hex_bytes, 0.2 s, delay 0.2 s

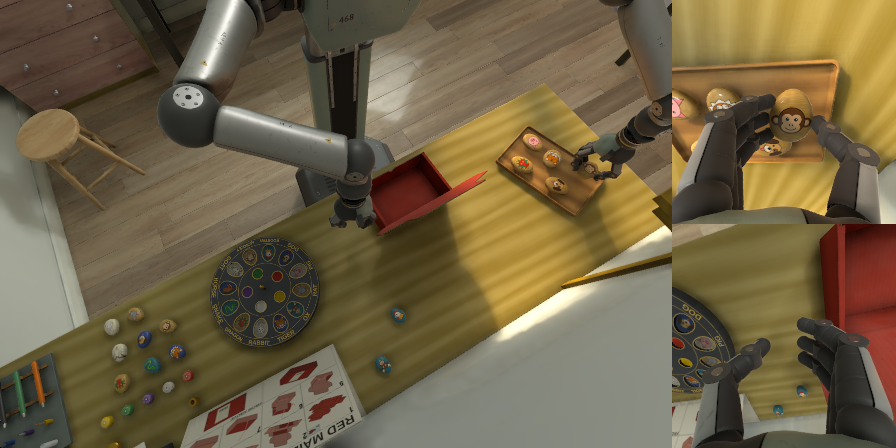R 13 837 310, -1 100 0, 94 0 34, 31, tips 0 -25 145, 23 24 147, 0 23 147, -23 24 147. L 733 916 502, -1 100 2, 63 3 -78, 47, tips 0 41 144, 23 -18 146, 0 -24 146, -23 -18 146. Base. Camera 976, -3 94 34, 100 4 0

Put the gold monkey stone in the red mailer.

800800800800800800C1B80080080080080080080080080080080080070A7247167DD80D78ABF0800800800800800800800800800800800800800800800
